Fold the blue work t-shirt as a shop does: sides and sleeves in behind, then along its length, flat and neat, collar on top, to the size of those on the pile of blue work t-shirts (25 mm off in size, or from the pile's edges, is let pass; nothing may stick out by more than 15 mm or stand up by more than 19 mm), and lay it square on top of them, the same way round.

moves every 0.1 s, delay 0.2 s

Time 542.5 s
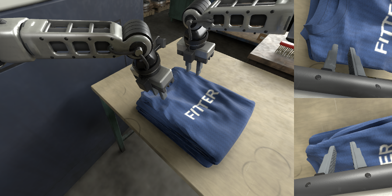C548 R544586363523597512572491431031e581518304 L511585332531594515572487432023e424528308 E500549

R501520500 L501520500
R500521500 L500521500
R500518500 L499518499
R500511500 L500511500500500499497
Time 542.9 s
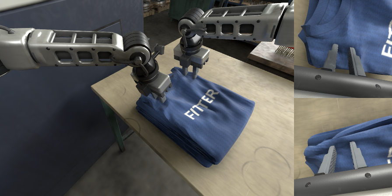C548 R544592364524596512572491431030e578521306 L511592333531594515572487432023e424531308 E500549

R500505499 L499505499
R500496500 L500496499
R500486500 L500485499
R500478500 L500477499
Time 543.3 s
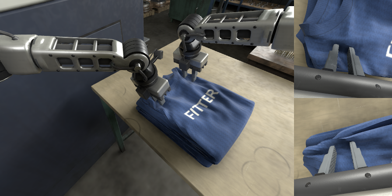C548 R544594364523596513572491431030e578523306 L511594333532593516572487431020e423534308 E500549

R500475499 L500476500
R500485499 L500485500500500500503
hold
hold
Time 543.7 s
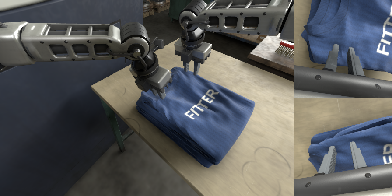C548 R544585364523596512572491431031e579519306 L510585333532593515572486431020e423530308 E500549

hold
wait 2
R490500505500500500495 L495492502500500498503
R481500509500500500487 L489483504500499495507
R476500510 L486480504500499494500
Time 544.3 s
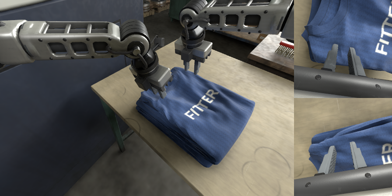C548 R544585364524596512572491431029e579518305 L510585333533593515571486431023e422529308 E500549

R479501509 L487481504500499494504
R488505505 L488481504500499494500
R496509502 L487481504500499494504
R499515500 L487480504500499494500
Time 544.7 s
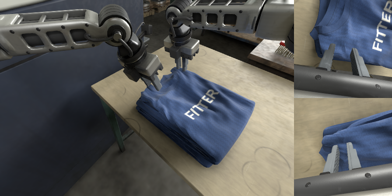C548 R534586368524596512572491431018e569520308 L505576335541590516571480433034e414528305 E500549

R500520500 L487481504500499494504
R500521500 L488481504500499494500
R500518500500500500497 L488481504500499495504e486494491
R500510500 L487481504500499495500
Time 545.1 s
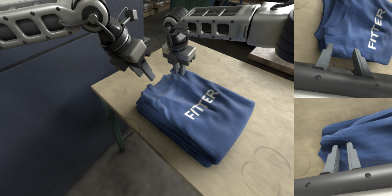C548 R534593369524596512572491431017e567523309 L499568337549586517570473434042e406527301 E500549

R500503500 L487481504500499494504
R500495500 L487482505500499494500
R500484500e501487499 L488483505500499495500
R501476500 L493489503500500497500
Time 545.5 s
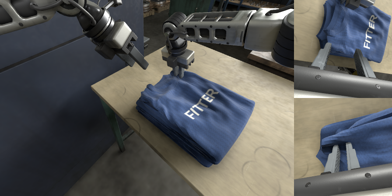C548 R534595369524596512572491431015e567525309 L493559338556581518568467435050e400525297 E500549

R501474499501500499509
R503477492502500498500
R505479484504499497507
R507479480505499497500
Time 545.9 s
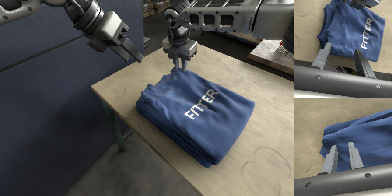C548 R534585368525596513572491431024e568520308 L491555339559579518567465435050e397525294 E500549

R508479478504500496506
R509480477504500496500 L500500500
R510481475504500497504
R512480473504500497500
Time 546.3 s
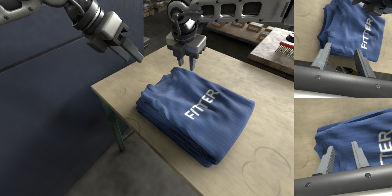C548 R537576359529593520572492431036e576512305 L491555339559579518567465435050e397525294 E500549

R513480472504500497505
R513481471504500497500
R514481470504500497505
R516481468504500497500
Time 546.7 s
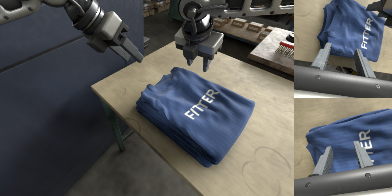C548 R542567347533590526572493431045e585505299 L491555339559579518567465435050e397525294 E500549

R518481466504500497505
R519481465504500496500
R518483467504500497500e518488479
R511489479502500498500e511492486
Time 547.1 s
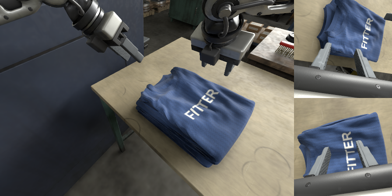C548 R550559332537587533572495431055e595500291 L491555339559579518567465435050e397525294 E500549

R503497493500501499500
hold
R500500501
R501501500499500500496 L501501499500500500494
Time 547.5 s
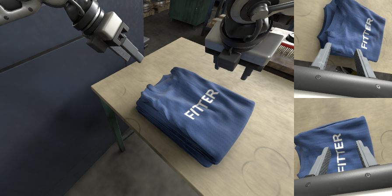C548 R553555325540585535572496430055e600497285 L491555339559579518567465435050e397525294 E500549

R504507500498500503500 L507507497500500503500
R507514500496500505496 L513514495499501507490
R510517499494500506500 L517516493499502509500
R510517499494500506497 L517515493499502509495
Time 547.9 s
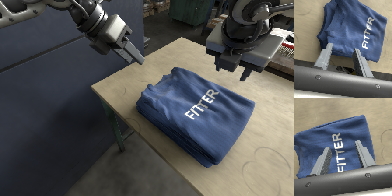C548 R555557325537587533572496430047e601498285 L493557338556581517568467435038e398525295 E500549

R509517500495500506500 L516515493498501509500
R509517500495500507496 L516516493498501509494
R510517499494500507500 L516517493499501509500
R509517499494500506496 L516516494499502509495
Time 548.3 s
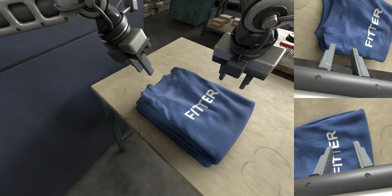C548 R559565325529592526572497431040e608504282 L500564335545588514571475434027e407523301 E500549

R509517500495500506500 L516515493499502508500
R510517500495500506497 L516515493499501508494
R509516499495500506500 L516516493499501509500
R508516499495500506500 L515516493499501508500
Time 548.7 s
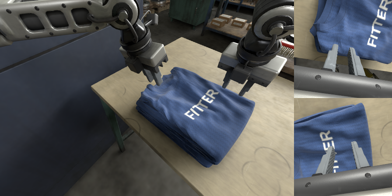C548 R563572324520597517572498431033e613510278 L507571332533594512572483432016e418522306 E500549

R506512500 L511512495499501505500
R503509501499500501500e501501499 L506510497
R502509501 L504511498
R502510501 L504513498
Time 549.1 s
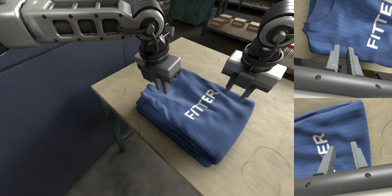C548 R566579324513598512572499431033e616514275 L513577330523597510572490432016e429522309 E500549

R503513501 L504516498
R503516502 L502518498
R502518502 L501519499
R502519502 L500519500
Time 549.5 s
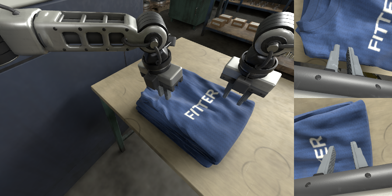C548 R567584325513598512572499431033e616515275 L514584329523597510572489432016e431525310 E500549

R502518502 L500518500
R502517501 L500517500
R502515501 L500515500
R501513501 L500513500
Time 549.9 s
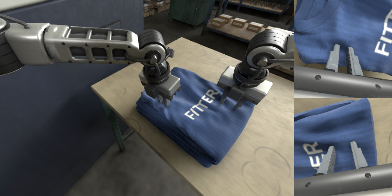C548 R568592326513598512572499431033e616518276 L514592329524597510572489432016e431529310 E500549

R500508501 L500508500
hold
hold
R501503500
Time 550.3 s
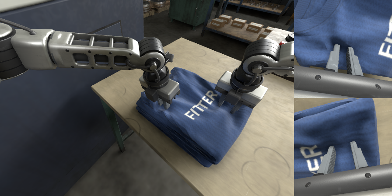C548 R568596326513598512572499431033e616520278 L515595329524597510572490432016e431532310 E500549

hold
R501501500 L500504500
R501493500e501494498 L499495500
R500483500e501491497 L500485500
R500476500e501490496 L500478500
R499475502500500500494 L498476500500500500497
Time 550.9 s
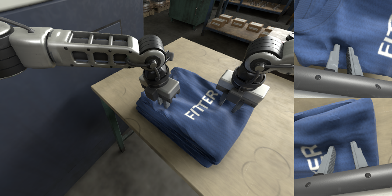C548 R569594326513598512572499431033e616520277 L514593329523597510572490432016e431531310 E500549

R494485510500500500495 L491484502
R488495519500500500492 L482495505
R484500526 L476500507499501501500
R484500528500500500492 L474500506498501501500
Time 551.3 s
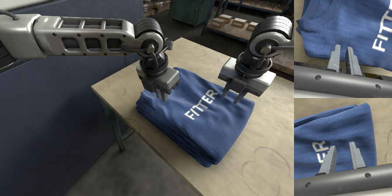C548 R567586329513598512572499431028e615516277 L512586329523597510572490432013e429527310 E500549

R487500524 L478500505498500501500
R491501519 L484502504499500502500
R498506511 L491506502e497499499
R502510506 L497510501e500501500
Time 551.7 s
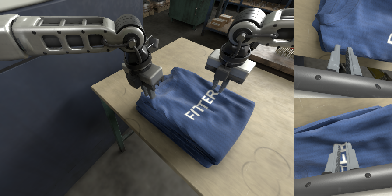C548 R561585340513598512572499431013e608515286 L502586332522597508572489432013e421527307 E500549

R503516503 L500516500
R503520502 L500520500
R502519501e498505503 L500519500
R501516501e497502503 L500516500
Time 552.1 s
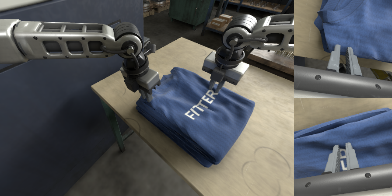C548 R561591342513598512572499431013e606517289 L500591332521597508572490431013e420528307 E500549

R500509501e498502502 L501510500
R501505500
L500504500
hold
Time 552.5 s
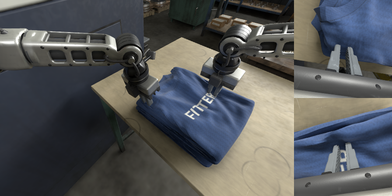C548 R562595343513598512572499431013e605519290 L500596333521597508572490431014e421531308 E500549

R501505500499500500500
R501503500 L500502500
R501494500 L500493500
R501484500 L500483500
R500477500 L500476500
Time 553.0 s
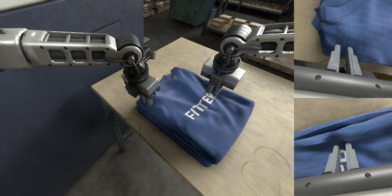C548 R562595343513598512573499431013e605519290 L500595332521597508572490431013e420531307 E500549

R497476501500500500503 L500475500500500499505
R486485510500500499503 L499481500500500498500
R474495520500500498500 L498488500500499497508
R465500527500500498500 L497490501501499495500
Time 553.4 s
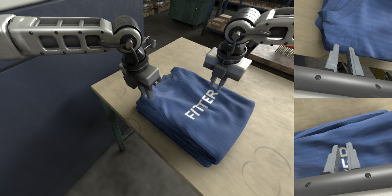C548 R560586344513598512573499431016e605515289 L500585332522597508572489431018e419527307 E500549

R461500529501500497506 L496487501501499494510
R467501524501500497500 L496485501501499494500
R476501518501500497500 L496484502501499493512
R488505510 L495483502502499492500
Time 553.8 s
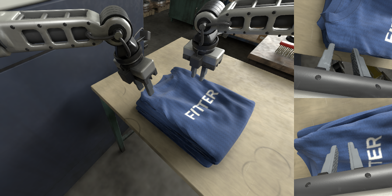C548 R545585355517598512572496431022e590515300 L499580332529595509572485432037e415525305 E500549

R497510504 L494481502502499492511
R501516501 L494480501502499492500
R502520501 L493480502502499492511
R502519502 L492480503502499493500
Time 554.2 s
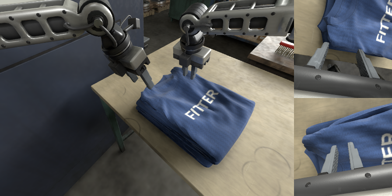C548 R541588359519597512572494431022e582517304 L496572333540591512571478433060e408525302 E500549

R503516502 L492479503502499494511e487495491
R502510502 L492478503502499494500e486495490
L492479503501498494509e487495490
Re499499500 L492481504501498494500
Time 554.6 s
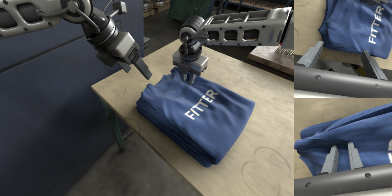C548 R542595360519597513572495431022e581521305 L493563335549586516569473433082e401524298 E500549

L493481505502499494508
L492482505502499495500
R502504500 L492484504501499496507
R502495500 L493485504501499496500
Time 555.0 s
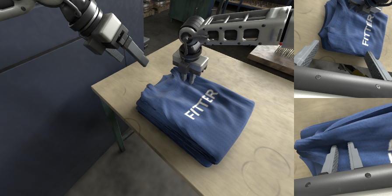C548 R542595360519597513572495431022e581520305 L489554336556580520568468434098e396522293 E500549

R502484501 L494487504501499496505
R501477501 L495488503501499496500
R500476500 L496490502501499497500
R500485500 L497495501
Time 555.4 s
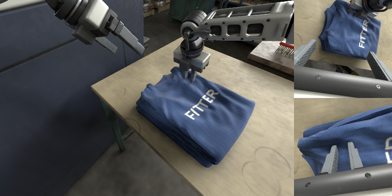C548 R542591360519597512572495431022e581519304 L486547337561576522567465435110e392522290 E500549

hold
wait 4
L501501500
hold
hold
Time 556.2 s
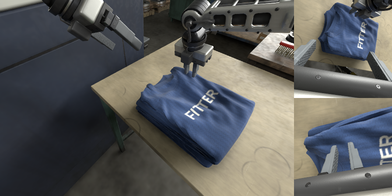C548 R542585360519597513572495431022e582516304 L485545338562575523567464435110e391522289 E500549

hold
R500495499501500499505
R501490498501500499512
R502487497502500499500
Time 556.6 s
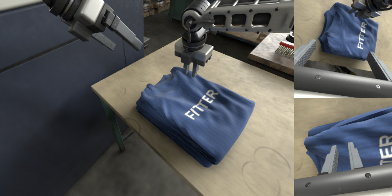C548 R542585360519597513572495431022e582516304 L485545338562575523567464435110e391522289 E500549

R502486496502500498509
R503483495502500497500
R503482493503500498511
R504480490503500498500
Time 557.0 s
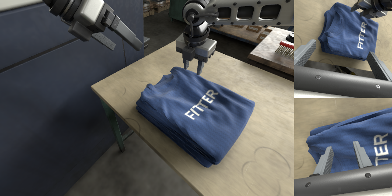C548 R543579358522596516572495431043e583513303 L485545338562575523567464435110e391522289 E500549

R505479488503499497511
R506477486504500496500
R506477484504500496512
R507477481504500496500
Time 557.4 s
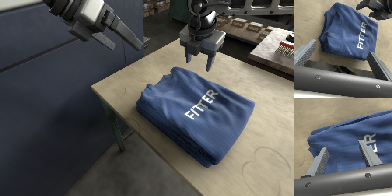C548 R545570354526594521572495431065e587507300 L485545338562575523567464435110e391522289 E500549

R508477478504500496511
R509477475504500496500e512483484
R510478472504500496509
R510479472504500496500
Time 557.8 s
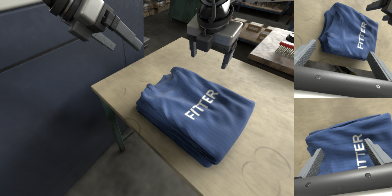C548 R548560345531591527572496431088e592501294 L485545338562575523567464435110e391522289 E500549

R510480472503500496508
R509483473502500496500
R508485475502501497505
R508487478502501498500
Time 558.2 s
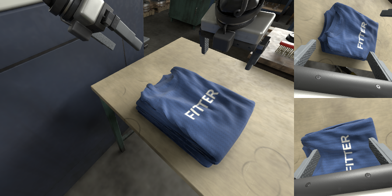C548 R552550332536587533572496431105e597495287 L485545338562575523567464435110e391522289 E500549

R506489482502500498500
R503494490
hold
L500500500
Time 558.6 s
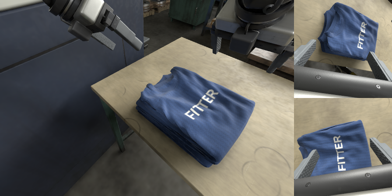C548 R555545323539585536572496431110e601492281 L485545338562575523567464435110e391522289 E500549

hold
hold
hold
hold
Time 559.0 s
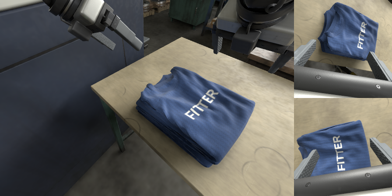C548 R555545323539585535572496430110e602492281 L485545338562575523567464435110e391522289 E500549

hold
hold
hold
hold
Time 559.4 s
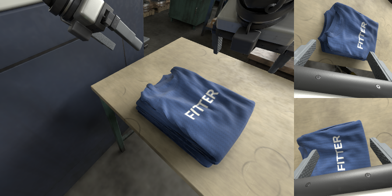C548 R555545323539585535572495430110e601492281 L485545338562575523567464435110e391522289 E500549

hold
hold
hold
hold
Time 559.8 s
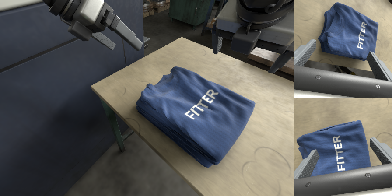C548 R555545323539585535572495430110e601492281 L485545338562575523567464435110e391522289 E500549

done
